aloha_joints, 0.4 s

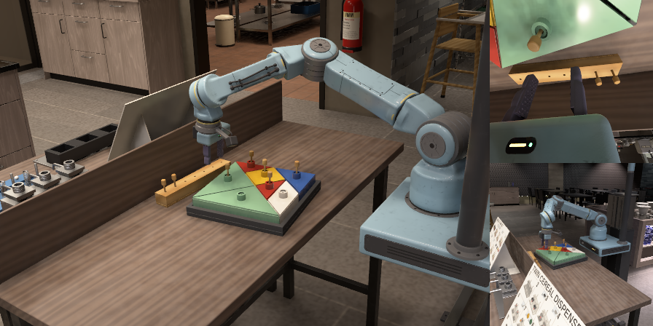R joints 13 68 75 82 138 -91 -92, 630 223 921, 8 1 -100, -5 100 1, 50. Torso joints 502. Base. Camera -274 1289 1530, 54 -74 -41, -82 -57 -4
[0.231, 1.182, 1.301, 1.426, 2.409, -1.590, -1.601, 0.70, 0.502, 0.000, 0.000, 0.000]

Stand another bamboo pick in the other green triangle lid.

[0.016, 1.324, 1.307, 0.999, 2.336, -1.676, -1.839, 0.70, 0.502, 0.000, 0.000, 0.000]
